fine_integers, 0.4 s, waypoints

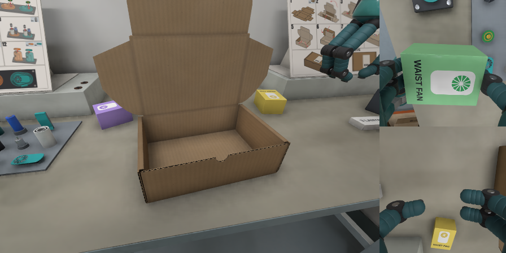R 501 -300 162, 0 0 -100, -21 98 0, 40, tips 0 -29 130, 12 28 131, -12 28 131. L 347 362 93, 1 1 -100, 100 -1 1, 82, tips 0 51 145, 12 -49 147, -12 -49 147. Base. Head 0 33. Camera 197 0 253, 84 0 -55, 0 -100 0
50092,-30028,16199,-3357,31188,16,3959,0,-2905,13004,1152,2752,13072,-1152,2775,13056,34748,36230,9341,-22351,-22073,-170,8231,0,5050,14549,1152,-4900,14675,-1151,-4883,14675,0,0,0,3,5790

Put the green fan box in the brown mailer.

50136,-30045,16217,-3358,31191,18,4031,0,-2899,13006,1151,2777,13082,-1152,2801,13066,37573,27161,13635,-22180,-22202,-181,6718,0,4060,14549,1151,-4100,14675,-1151,-4183,14675,-7,-9,0,-62,5676
